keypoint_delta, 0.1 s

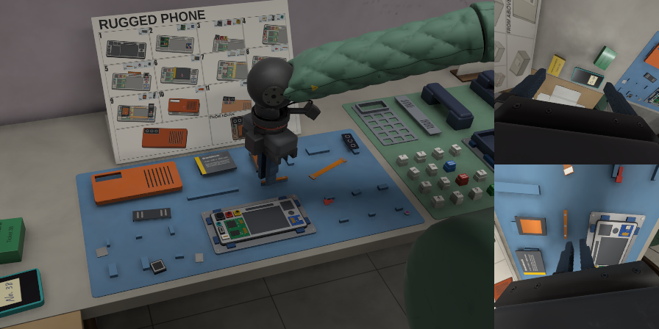R 68 696 812, 2 100 0, 58 -1 -82, 13. L -490 509 589, 0 100 0, 88 0 47, 110. Camera 1506, 3 64 77, 100 -4 0

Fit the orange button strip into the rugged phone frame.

R518508526503499503488500496 L501499500
